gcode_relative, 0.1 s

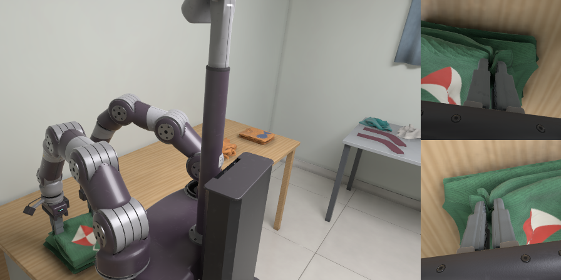R 480 -78 114, 0 0 -100, -98 19 0, 11. L 509 63 112, 0 0 -100, 98 -19 0, 10. Base. Camera -390 627 920, 43 -80 -41, -86 -50 7

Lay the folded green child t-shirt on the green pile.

T1 G91 G1 X3.8 Y-1.3 Z-7.4 A0.0 B0.0 C0.0 S5.4
T2 G91 G1 X4.1 Y-1.0 Z-7.5 A0.0 B0.0 C0.0 S5.1
